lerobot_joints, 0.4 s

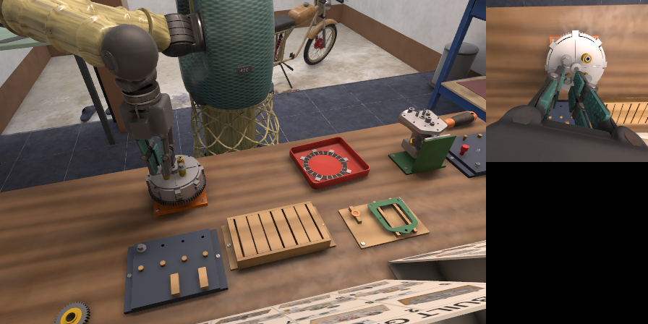R joints 131 52 55 98 -66 -86 59, 743 -345 118, -1 1 -100, 37 93 0, 18. Torso joints 457. Base. Camera 1266 -307 529, -73 19 -65, 29 96 -4
{"j1.pos": 131.2, "j2.pos": 51.8, "j3.pos": 54.9, "j4.pos": 97.9, "j5.pos": -65.8, "j6.pos": -86.4, "j7.pos": 59.3, "grip.pos": 16, "t1.pos": 457.1, "forward.pos": 0.0, "left.pos": 0.0, "turn_left.pos": 0.0}

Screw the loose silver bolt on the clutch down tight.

{"j1.pos": 132.4, "j2.pos": 51.4, "j3.pos": 55.0, "j4.pos": 97.0, "j5.pos": -64.7, "j6.pos": -87.6, "j7.pos": 58.8, "grip.pos": 25, "t1.pos": 457.1, "forward.pos": 0.0, "left.pos": 0.0, "turn_left.pos": 0.0}
